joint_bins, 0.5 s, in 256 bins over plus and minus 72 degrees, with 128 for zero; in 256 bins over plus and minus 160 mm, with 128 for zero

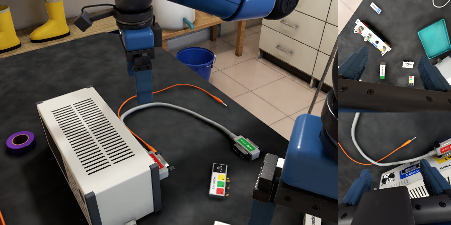R joints 23 5 110 0 -115 -170, 428 -359 148, 1 0 -100, 54 84 1, 94. L joints -16 37 79 0 -114 -146, 614 65 240, 3 -1 -100, 32 -95 2, 94. Torso joints 763. Camera 808 83 513, -58 -55 -61, -68 74 -2

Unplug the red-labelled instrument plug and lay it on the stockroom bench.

126 127 130 128 130 145 255 128 128 128 128 128 128 255 128
